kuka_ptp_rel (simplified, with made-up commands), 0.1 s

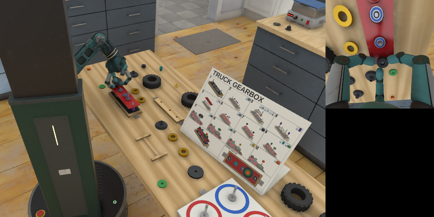R joints 60 -9 132 -28 -93 -143, 169 -259 54, 0 0 -100, 28 96 0, 28, tips 0 -20 136, 24 14 138, -16 9 135. Torso joints 677. Base. Camera -986 -191 836, 75 -20 -63, -21 -98 5

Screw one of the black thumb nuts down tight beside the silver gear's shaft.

PTP_REL {A1 1.70, A2 -1.55, A3 1.53, A4 1.01, A5 0.73, A6 -1.12}
GRIP(23.2)
SET_index({index_x -1.9, index_y -1.0, index_z 0.3})
